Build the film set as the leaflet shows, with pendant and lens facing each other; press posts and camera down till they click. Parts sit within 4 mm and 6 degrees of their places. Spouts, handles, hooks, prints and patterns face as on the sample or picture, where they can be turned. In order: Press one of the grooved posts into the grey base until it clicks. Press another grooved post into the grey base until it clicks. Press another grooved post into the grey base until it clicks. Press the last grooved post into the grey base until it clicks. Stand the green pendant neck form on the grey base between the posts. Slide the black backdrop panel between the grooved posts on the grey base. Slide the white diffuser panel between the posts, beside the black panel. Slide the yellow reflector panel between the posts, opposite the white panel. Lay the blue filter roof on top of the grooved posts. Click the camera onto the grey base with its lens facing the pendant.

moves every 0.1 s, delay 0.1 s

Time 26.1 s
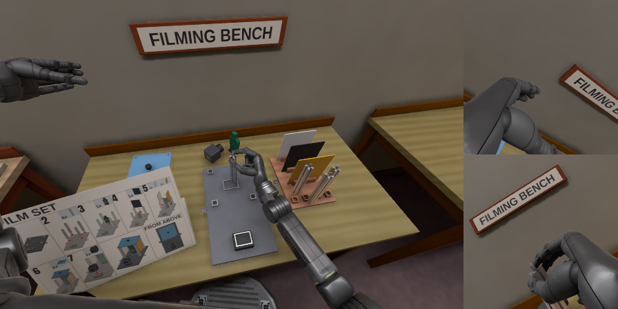C549 R503624355413505549541452577014t518529624i524558626m506557624r490543556l478542551e569634244 L412550353577534554560488421096t515512623i521394624m504394625r487393622l472396602e383600269 E504549

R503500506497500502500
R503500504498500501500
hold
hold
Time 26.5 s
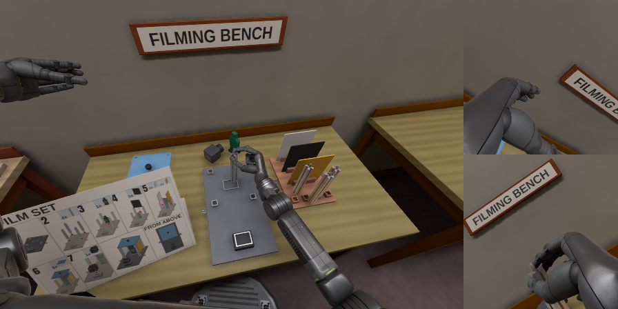C549 R503624356413505549542456579014t518529624i524558626m506557624r490543556l478542551e570634245 L412550353577534554560488421096t515512623i521394624m504394625r487393622l472396602e383600269 E504549

hold
R500499500500500500500t496505499i499496499m500498500
Rt501500500i500500501m500499500
R500499500t500499500i500501500m500501500
Rt500499500i500502500m500502500
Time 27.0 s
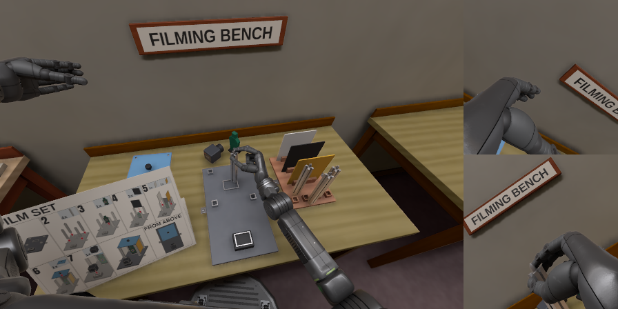C549 R503624357413506549542457580015t518529624i524559626m506557624r490543556l478542551e570634245 L412550353577534554560488421096t515512623i521394624m504394625r487393622l472396602e383600269 E504549

Rt499498500i500502499m500503500
Rt499497500i500503500m500503500
Rt497491499i500512499m500512500r500499502l501498502
R502499499t497487500i500516500m500516501r500498506l500499503
